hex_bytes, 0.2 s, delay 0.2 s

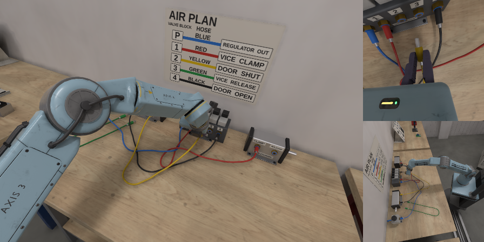R 125 473 551, 31 86 40, 88 -10 -47, 13. Base. Camera 571, 5 60 79, 100 -8 0

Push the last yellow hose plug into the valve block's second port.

7F37BF8A880A7FF7DDFFF800800800
